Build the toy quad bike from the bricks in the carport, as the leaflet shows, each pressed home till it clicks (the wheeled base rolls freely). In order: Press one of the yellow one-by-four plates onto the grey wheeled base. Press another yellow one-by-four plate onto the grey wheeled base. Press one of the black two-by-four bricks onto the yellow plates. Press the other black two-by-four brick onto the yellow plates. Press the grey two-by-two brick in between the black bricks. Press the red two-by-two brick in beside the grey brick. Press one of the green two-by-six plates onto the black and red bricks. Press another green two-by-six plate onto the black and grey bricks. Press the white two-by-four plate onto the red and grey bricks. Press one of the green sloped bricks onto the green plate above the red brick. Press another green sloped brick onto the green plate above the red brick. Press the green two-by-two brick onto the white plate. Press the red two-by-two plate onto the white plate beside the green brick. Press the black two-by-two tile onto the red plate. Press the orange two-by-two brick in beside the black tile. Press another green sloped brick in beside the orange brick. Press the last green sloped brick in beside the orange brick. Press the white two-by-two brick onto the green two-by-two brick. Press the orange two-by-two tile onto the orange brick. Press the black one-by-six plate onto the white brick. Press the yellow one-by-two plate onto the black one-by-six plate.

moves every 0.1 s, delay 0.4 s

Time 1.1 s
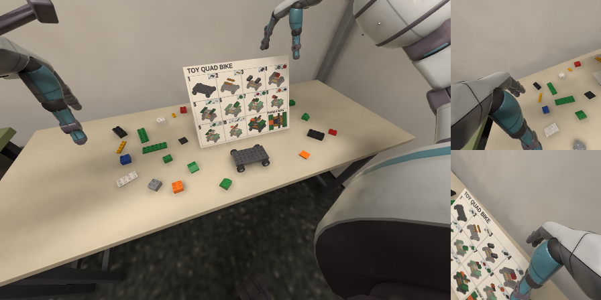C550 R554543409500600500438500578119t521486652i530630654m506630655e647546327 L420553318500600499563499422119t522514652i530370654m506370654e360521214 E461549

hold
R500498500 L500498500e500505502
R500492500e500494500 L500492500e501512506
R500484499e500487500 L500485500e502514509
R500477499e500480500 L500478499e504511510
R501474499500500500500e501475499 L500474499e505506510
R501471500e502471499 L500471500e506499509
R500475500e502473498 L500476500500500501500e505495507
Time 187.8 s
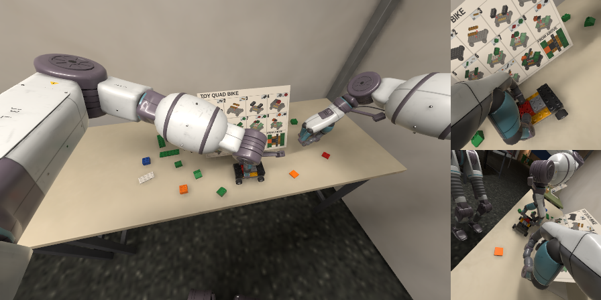C552 R591619356500600500401500484000t523550632i530566635m509555579e659542265 L524642337500598482510482402014t525467634i526421635m509444579e418547336 E506551

Rt502511494m500501498 L500503498508500501500t500487495e512501502
Rt501505497i499495497m500500496 L500503498506500502500
Rt500501500i497500500m500500496 L500503499504500501500
Rt500497501i497503501m500500497 L500504499
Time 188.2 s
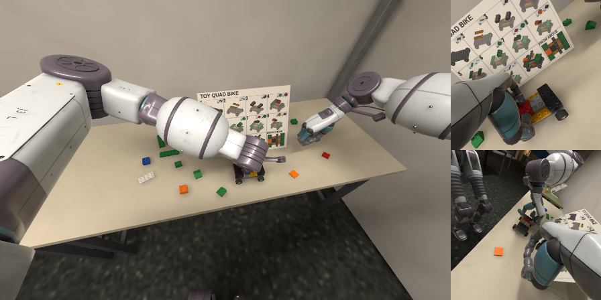C552 R591619356500600500401500484000t524550631i530565634m509554583e659542265 L523642337499600492510492401014t525466634i526420635m509444579e419548336 E506551

Rm500501500 L500506500
Rm500500503 L500507500
Rt501503499i501498499m500499505 L500508500
Rt502509496i502492496 L500506500
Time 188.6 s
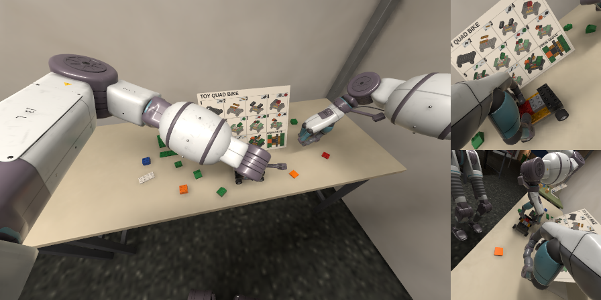C552 R591620356500600500401500484000t523550631i530565634m509555579e659542265 L523643337499600499510500401014t525466633i526420635m509444579e422548337 E506551

Rt502512494i502489494m500501500 L499504500
Rt501508496i500493496m500500496 L499503500
Rt500502499i497498499m500500496
Rt500498501i495504502m500500497
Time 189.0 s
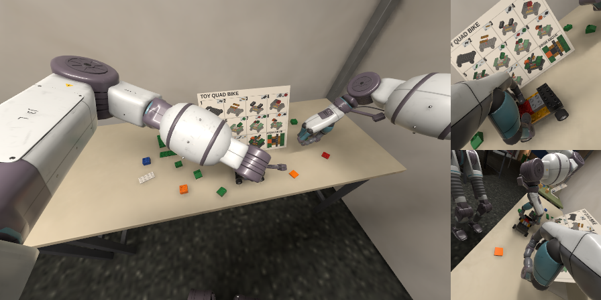C552 R591620356500600500401500484000t523549632i529566634m509554583e659542265 L524643337499600500510500401014t525466633i526420635m509444579e423549337 E506551

Rt500497501i498503501m500501499
Rm500500502
Rm500500504 L500502500
Rt501505497i501494497m500499505 L500501500
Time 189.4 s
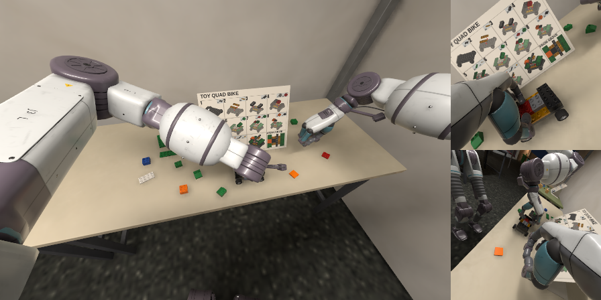C552 R591620356500600500401500484000t523551631i530565634m509555579e659542265 L523643337499600500510500401014t525466633i526420635m509444579e422549337 E506551

Rt502511494i501489494m500500502 L500499501
Rt502511494i501489494m500501498 L500498501
Rt502505498i500495498m500500496 L500497501
Rt501501500i497501501m500500496
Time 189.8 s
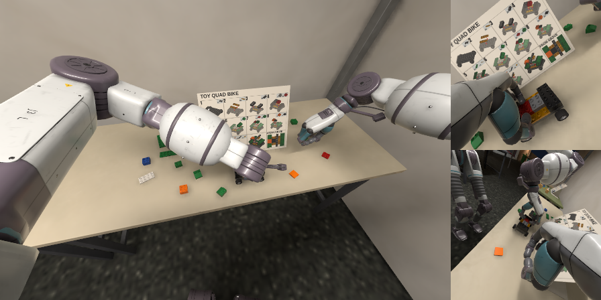C552 R591620356500600500401500484000t523549632i529567635m509555582e659542265 L523643337498600499510500401014t525466633i526420635m509444579e422549337 E506551

Rt500497501i495505502m500500497
Rm500501500
Rm500500503
Rt501504499i501496498m500499505
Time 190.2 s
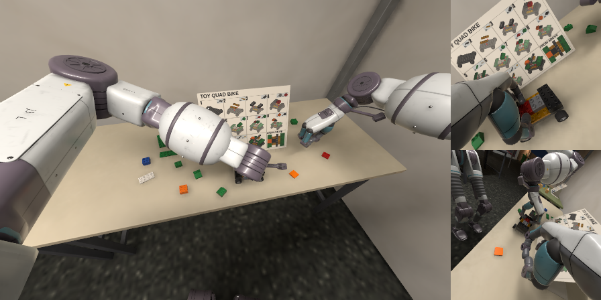C552 R591620356500600500401500484000t523551631i533563633m509555580e659542265 L523642337498600499510500401014t525466634i526420635m509444579e422548337 E506551

Rt502509496i502491495 L500501499
Rt502512494i501489493m500501500 L500502499
Rt501507496i500493496m500500496 L500503499
Rt501502499i498498499m500500496 L500502500
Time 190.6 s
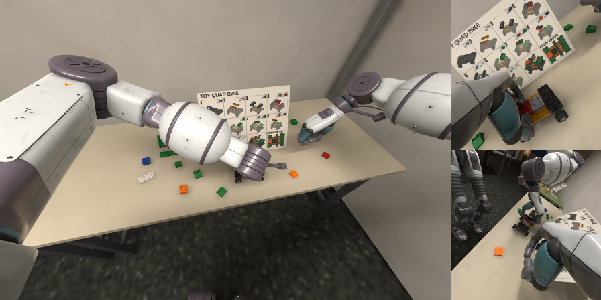C552 R591620356500600500401500484000t523548632i529567635m509555581e659542265 L523642337498600499510500401014t525466634i526420635m509444579e422548337 E506551

Rt500498501i497503502m500500497 L500502500
Rt500497501m500501499
Ri499502501m500500502
Rt501500500i499500500m500500505
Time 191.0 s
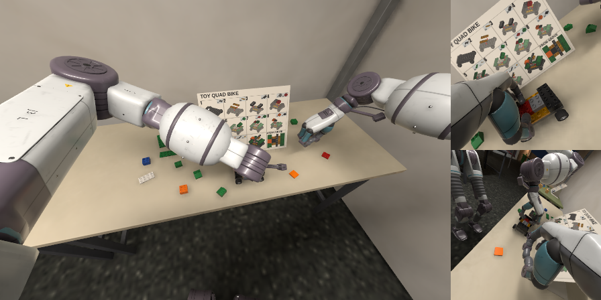C552 R591620356500600500401500484000t523551631i532564633m509555580e659542265 L523643337498600499511500401014t525466633i526420635m509444579e422549337 E506551

Rt501506497i500494496m500499505 Lt500489496i503512495
Rt502512494i501489493m500500501 L500501500t500495498i501505498
Rt502511495i502490494m500501497 Lt500501500i499500500
Rt501505498i500495498m500500496 Li499499500
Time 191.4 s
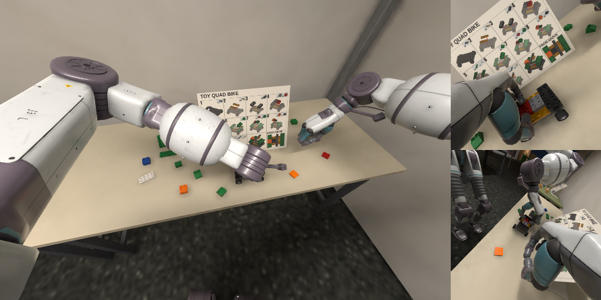C552 R591620356500600500401500484000t523548632i530567635m509555580e659542265 L523643337498600499511500401014t525466633i526420635m509444579e422549337 E506551

Rt501500500i496501501m500500497 L500500501t500501500
Rt500497501i495504502m500501497 L500498501t500501500i500499500e500494501
Rt500497501m500500501 L500494500t500503500i500498500
Rm500499503 L500491500t500507500i499493500m500501503
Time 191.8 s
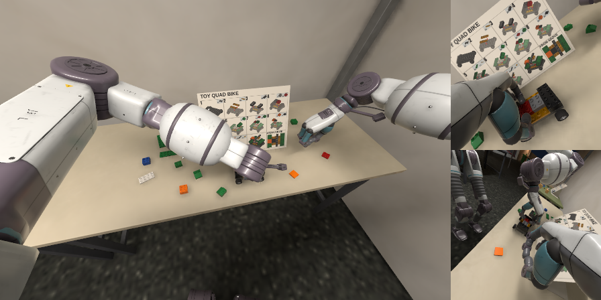C552 R591620356500600500401500484000t524552631i535563633m509556581e659542265 L523643337498600499511500401015t525467633i526419635m509444579e422549337 E506551

Rt501503498i501497498m500499505 L500491500t499505500m500501507
Rt501509496i501492495 L500492502502500500500t499501500m500500507
Rt502512494i502489493m500501500 L500493505504500500500i500499500m500500508
Rt501507497i500493497m500500496 L500495508506500500500m500500507
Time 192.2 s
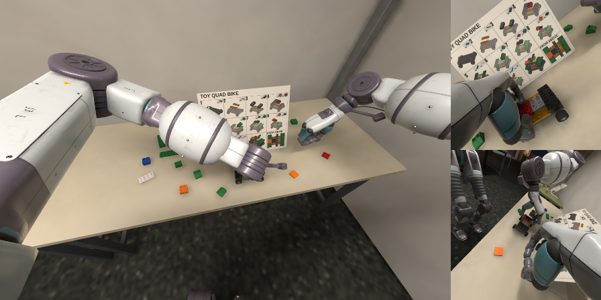C552 R591620356500600500401500484000t523548632i529567635m509555579e659542265 L523642337498600499510500401018t525470634i526417635m509444579e423547337 E506551

Rt501502499i497499500 L500497509507500500500
Rt500497501i495504502m500500497 L500498509507500500500m500500503
Rt500497501i497503501m500501499 L500497509507500500500e506497501
Rm500500502 L499497509507500500500e505495501
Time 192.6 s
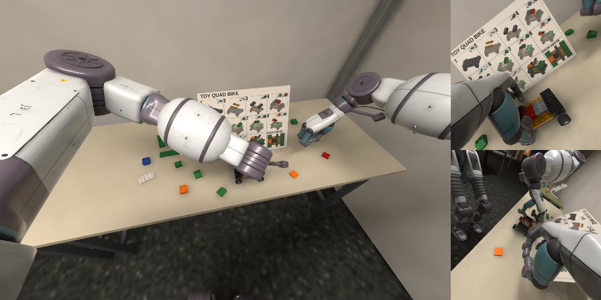C552 R591620356500600500401500484000t523552630i535562632m509555582e659542265 L523638338499600503510503401024t524472634i525412635m509445588e422546337 E506551

Rt501500500m500499504 L499498508506500500500
Rt501506497i501494497m500499505
Rt502512495i502489494m500500502 L500500502
Rm500501498
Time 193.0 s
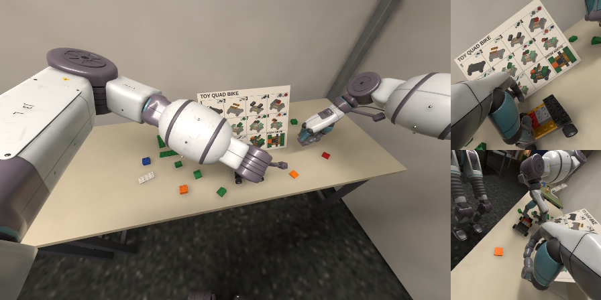C552 R591620356500600500401500484000t523549632i529567635m509555579e659542265 L524637342499599513510513401023t524472634i525412636m509445593e424545337 E506551

Rt501505498i498496498m500500496
Rt501499500i495502501m500500496
Rt500496501i495504502m500500497 L500502501501501501500
Rm500501500 L499505502
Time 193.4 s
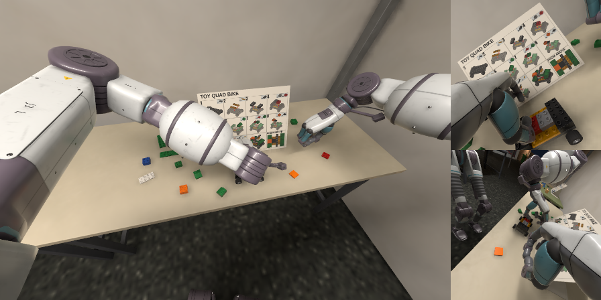C552 R591620356500600500401500484000t523551631i534563633m509555583e659542265 L523637344499599517510517402023t524472634i525412636m509445593e424545337 E506551

Rm500500503 L499507502500501500500
Rt501503499i501497498m500500505 L500507501
Rt502509496i502492495 L500506501
Rt503512494i502489493m500501500 L500508500
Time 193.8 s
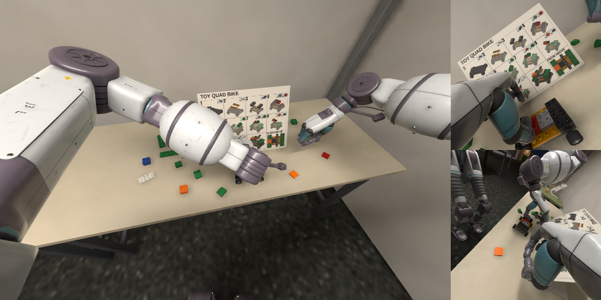C552 R591620356500600500401500484000t523549632i530566635m509555578e659542265 L523638345498598518509518402023t524472634i525412636m509445593e425545337 E506551

Rt501507496i500493496m500500496 L499510501
Rt500502499i496499500 L499512501
Rt500497501i495504502m500500497 L498514502t501502502e503504501
Rt500497501i497504502 L498516502t501503503e505506501
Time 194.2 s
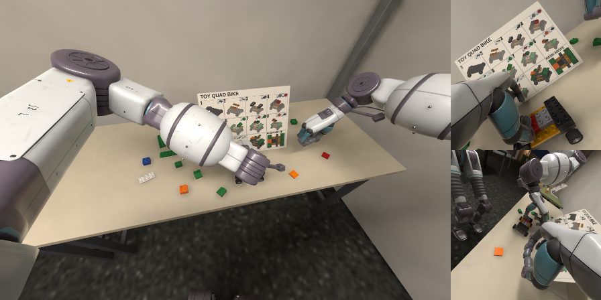C552 R591620356500600500401500484000t523551631i532564633m509555583e659542265 L523639345499599517509517402022t524471632i525412636m509445593e424546338 E506551

Rm500500502 L498516502502500501500t502504504
Rt501500500i500499500m500499505
Rt502506497i501494496 Lt502505505
Rt502511495i501489494m500500501 Lt502506505
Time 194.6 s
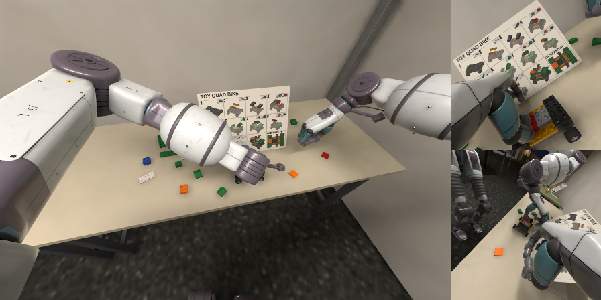C552 R591620356500600500401500484000t523550631i530566634m509555579e660542266 L524640345499599516509516402021t523470631i525412636m509445593e424546338 E506551

Rm500501497 L498513503t502506506
Rt501505498i499496498m500500496 L498510503t501507506
Rt501500500i497501501m500500497 L498508502t501507506
Rt500497501i497504502m500501497 L498506502t501507506
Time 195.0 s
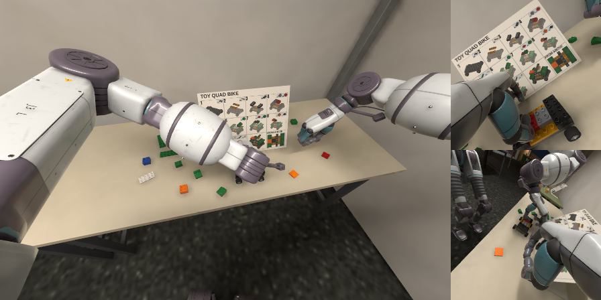C552 R591619356500600500401500484000t523550631i531565634m509555583e660542265 L524640345499599515509515401020t524469630i525412636m509445593e424546338 E506551

Rm500501501 L499504501t501507506
Ri499501500m500500503 L499502501t501507505
Rt501503499i500496498m500499505 Lt501507504
Rt502509496i501491495 L499504500
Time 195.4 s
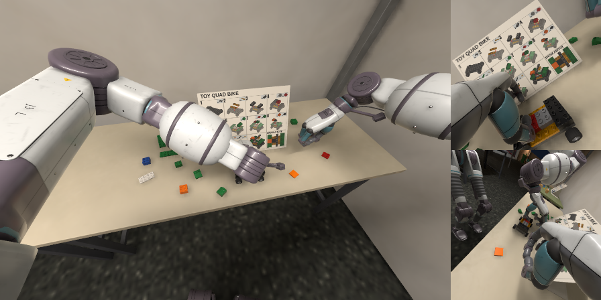C552 R591619356500600500401500484000t523550631i531565634m509555579e660542265 L523639345499599515509515402022t524470632i525412636m509445593e424546338 E506551

Rt502512494i500488493m500499500 Lt500506502
Rt501508496i500493496m500500496
Rt500502499i497499499 Lt500505501
Rt500498501i495504502m500500497 Lt500505501
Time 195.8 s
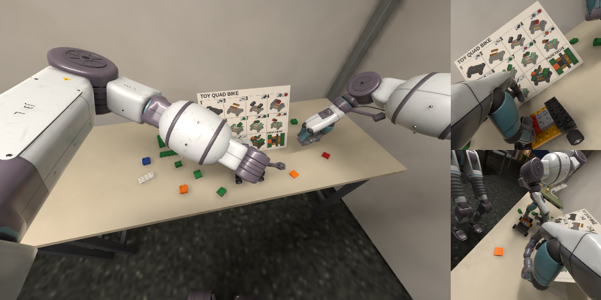C552 R591619356500600500401500484000t523550631i530565634m509555582e659542265 L523638345498599516509516402023t525472635i525412636m509445593e424545337 E506551

Rt500497501i498503501m500501499 Lt500505501
Rm500500502 Lt500507501i500498500
Rt501501499i500499499m500500505 L500501500t500507501
Rt502507497i501493497 L500497500t500506500
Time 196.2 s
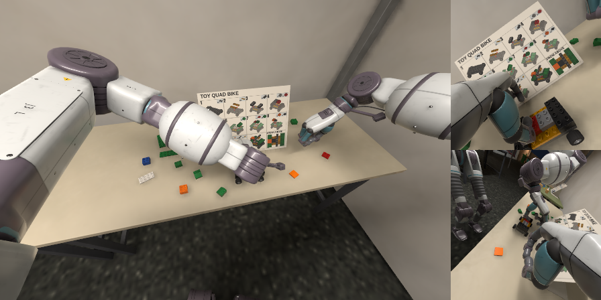C552 R591619356500600500401500484000t523551631i531565634m509555579e660542265 L523638345498599517509517402024t524472635i525412636m509445593e424545337 E506551

Rt503512494i502489493m500500501 L500493501500500500500e500493500
Rt502510496i501491495m500501497 L499488501t500501499e497489500
Rt501504498i497497498m500500496 L490485502t500496499e488488497
Rt500499500i494503501m500500497 L477484504499499500500t500495499e472486494
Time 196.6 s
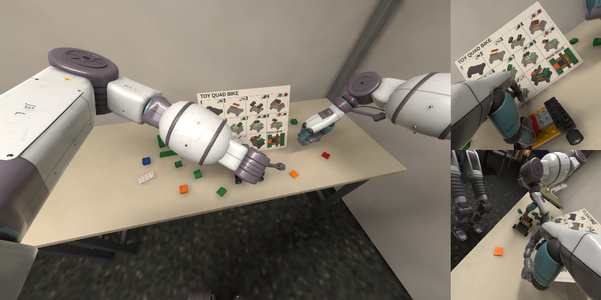C552 R591619356500600500401500484000t523549631i530566634m509555582e659542265 L523638345498599517509517402029t524477635i525410636m509445593e424545337 E506551

Rt500496501i496504502m500501497 L462488508498498499500e458486488
Rm500500501 L451495510497497499500e448489483
Rm500499504 L446498511497497499500e443490478
Rt501504499i500495498m500499505 L445500510497498500500e442493474
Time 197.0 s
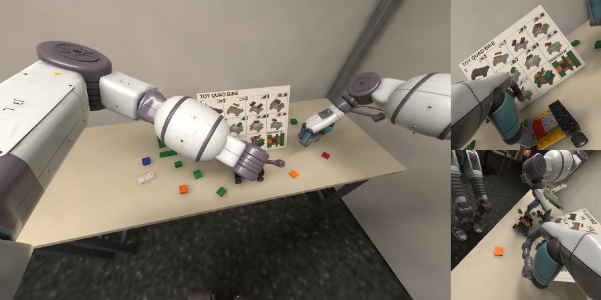C552 R591620356500600500401500484000t523551631i532564634m509555580e659542265 L520634346498599517509517402029t524477634i525410636m509445593e422542337 E506551

Rt502510496i501490495 L445500511497498500500e444492471
Rt502512494i501488493m500500499 L445500511497497500500e446490469
Rt502507496i501493496m500500496 L444501511497497500500e448492466
Rt501502499i500498499 L445499511497497499500e451493463
